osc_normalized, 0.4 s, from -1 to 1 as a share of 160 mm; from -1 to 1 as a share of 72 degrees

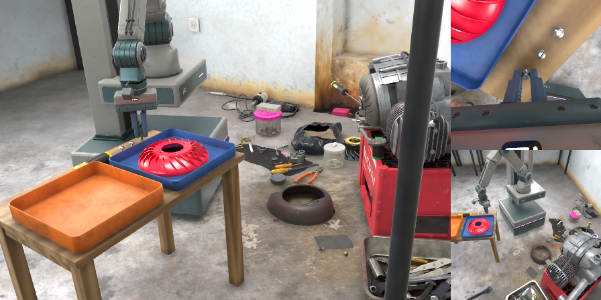R 175 -452 451, 0 1 -100, -95 -32 0, 12. Base. Camera 746 -1589 952, -25 87 -42, 97 25 -6

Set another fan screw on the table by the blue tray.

[-0.001, -0.002, -0.046, 0.000, 0.000, 0.000, 0.84, 0.000, 0.000, 0.000]
